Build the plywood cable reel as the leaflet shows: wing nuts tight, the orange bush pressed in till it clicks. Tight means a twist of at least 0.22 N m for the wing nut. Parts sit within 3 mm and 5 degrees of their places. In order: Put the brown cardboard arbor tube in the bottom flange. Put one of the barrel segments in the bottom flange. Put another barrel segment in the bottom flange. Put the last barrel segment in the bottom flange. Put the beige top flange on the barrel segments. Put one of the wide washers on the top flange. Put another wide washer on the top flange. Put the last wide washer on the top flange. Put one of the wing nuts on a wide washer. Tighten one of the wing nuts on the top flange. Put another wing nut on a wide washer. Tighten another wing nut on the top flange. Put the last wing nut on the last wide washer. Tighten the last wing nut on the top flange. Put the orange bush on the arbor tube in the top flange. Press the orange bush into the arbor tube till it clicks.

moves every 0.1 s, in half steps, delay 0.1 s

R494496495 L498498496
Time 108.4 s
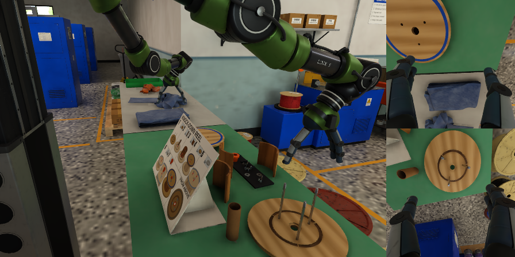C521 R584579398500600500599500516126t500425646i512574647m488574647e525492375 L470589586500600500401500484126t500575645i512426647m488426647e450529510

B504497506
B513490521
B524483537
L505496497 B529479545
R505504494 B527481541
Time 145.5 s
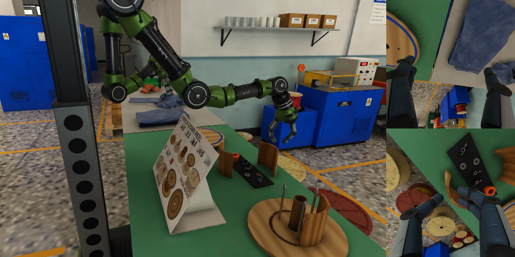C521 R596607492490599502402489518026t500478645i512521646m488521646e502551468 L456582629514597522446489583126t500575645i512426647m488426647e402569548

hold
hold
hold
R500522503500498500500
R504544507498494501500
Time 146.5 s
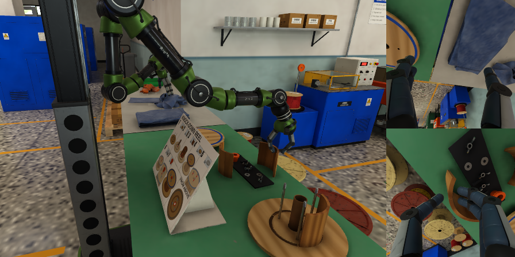C521 R597620493489599501402489516026t500478645i512521646m488521646e504549469 L456582629514597522446489583126t500575645i512426647m488426647e402569548

hold
hold
R499498498
hold
hold
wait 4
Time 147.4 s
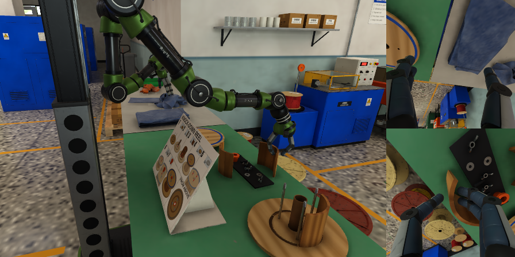C521 R597622493490599501402490516026t500478645i512521646m488521646e504549469 L456582628514597522446489583126t500575645i512426647m488426647e402569548

R499498498t500505500i500496500m500496500
hold
Ri500496500m500496500
Rt500505500i500496500m500496500
Rt500505500i500496500m500496500
Ri500496500m500496500
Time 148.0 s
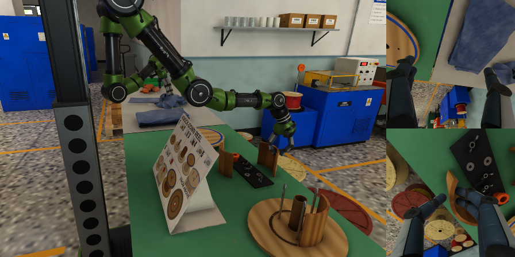C521 R597622493490599501402490516015t500484645i512516646m488516646e504549469 L456582628514597522446489583126t500575645i512426647m488426647e402569548

Rt500505500i500496500m500495500
Rt500505500i500496500m500496500
Rt500505500i500496500m500495500
Rt500501500i500499500m500499500
Rt500512494i500491496m500490496
Rt500523486i500482491m500481491
Rt500531479i500475487m500475486
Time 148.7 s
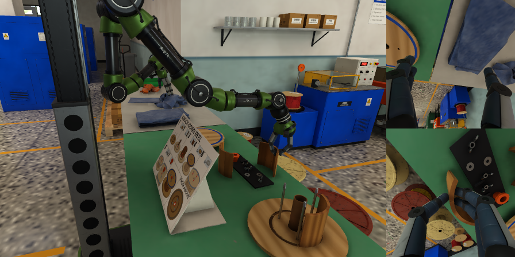C521 R597621493490599501402490516005t500489646i512512647m488512647e504549469 L456582628514597522446489583126t500575645i512426647m488426647e402569548

Rt500529481
R497488500m500475487
R497472500
R497448500
R499424498
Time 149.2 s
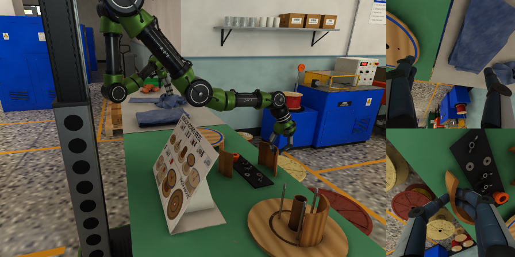C521 R597620493490599501402490516002t500492644i512511646m488511646e504549469 L456582628514597522446489583126t500575645i512426647m488426647e402569548

R499414498
R499420498
R497440500
R497464500
hold
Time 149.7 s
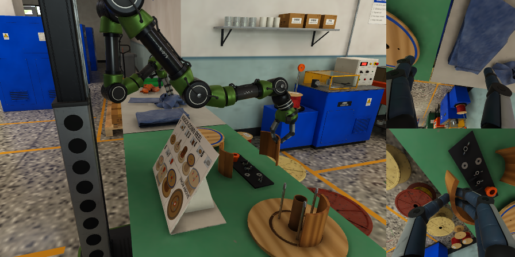C521 R597606493490600501402490516002t500492644i512511646m488511646e502550469 L456582628514597522446489583126t500575645i512426647m488426647e402569548

R499492498
hold
hold
R498498491498518501500t500527483i500475487m500474486
R500500484496540501500
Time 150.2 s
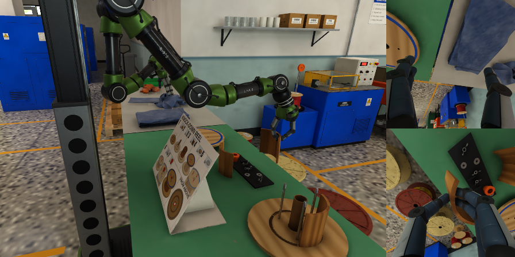C521 R597604493490599501402490516002t500492644i512511646m488511646e503550469 L456582628514597522446489583126t500575645i512426647m488426647e402569548

R502502472491572502500
R504502462487598501500
R505502454484616500500
R505502451483624499500
R503502449485628495500
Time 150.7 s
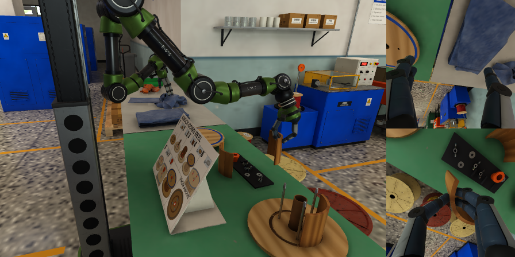C521 R597605488489599501421490561002t500492644i512511646m488511646e507546471 L456582628514597522446489583126t500575645i512426647m488426647e402569548

R503500449485630489500
R503500449491628481500
R501500449496626471500
R499502448502626466500
R498502449510624462500
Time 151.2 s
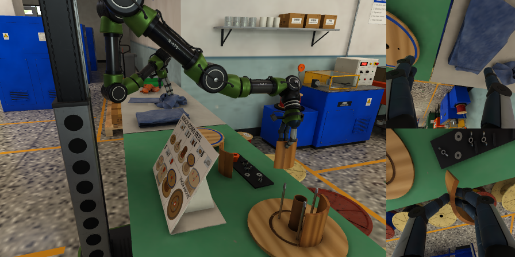C521 R599606478499600501498499600002t500492644i512511646m488511646e517537471 L456582629514597522446489583126t500575645i512426647m488426647e402569548

R498502452519618452500
R497504454527610442500
R495504454534608444500
R496502453540610449500
R499502450546614465500
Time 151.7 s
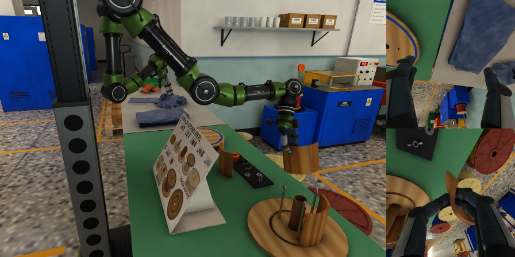C521 R600607469534594502568474569002t500492644i512511646m488511646e508547463 L456582628514597522446489583126t500575645i512426647m488426647e402569548

R501504449550616478500
R503502449551618495500
R506502449550618512500
R508500451543616531500
R507500454535614546500
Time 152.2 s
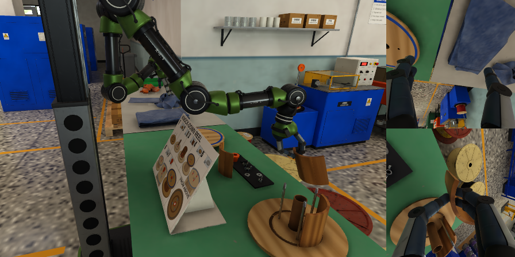C521 R601608459547588497587453489002t500492644i512511646m488511646e504551454 L456582628514597522446489583126t500575645i512426647m488426647e402569548

R507500454531616547500
R506500455526618541500
R505500454519624531500t500526484m500474485
R503500452514626522500
R503500452509628519500
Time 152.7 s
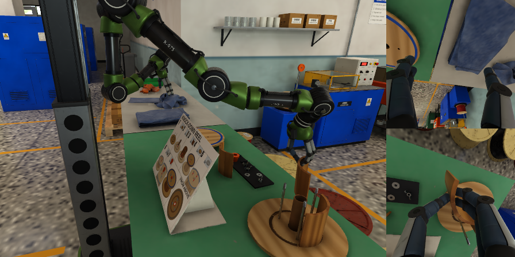C521 R603609449514599491555484418002t500492644i512511646m488511646e519538446 L456582628514597522446489583126t500575645i512426647m488426647e402569548

R503502452503630519500
R505502454498630515500
R503504449494626511500
R496512435493614504500
R490520416492596497500
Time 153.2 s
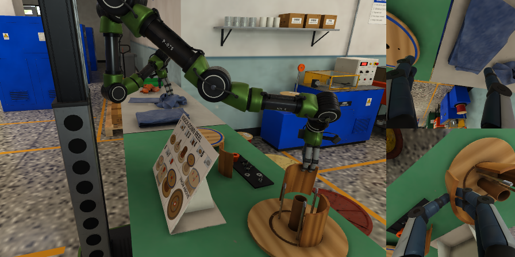C521 R603610439493599489471488405002t500492644i512511646m488511646e518538441 L456582628514597522446489583126t500575645i512426647m488426647e402569548

R482528407493566495500
R479532409
R480526432
R487514458
hold
